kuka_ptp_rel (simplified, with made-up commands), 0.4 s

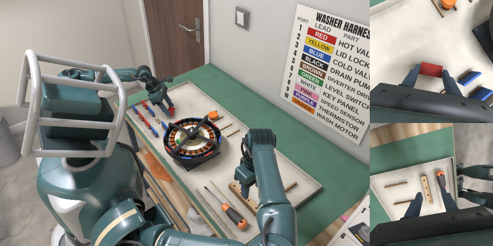R joints 128 53 -116 112 -67 86 -37, 407 -233 156, 0 1 -100, -100 -1 0, 46. L joints 94 80 -100 102 -79 60 -26, 470 376 37, 31 -31 -90, -70 -71 0, 55. Torso joints 335. Base. Camera 19 -561 878, 36 65 -67, 83 -55 -7

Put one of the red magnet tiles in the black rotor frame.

L: PTP_REL {A1 2.74, A2 -12.38, A3 -1.10, A4 -7.59, A5 -5.52, A6 18.36, A7 7.36}
L: GRIP(44.7)
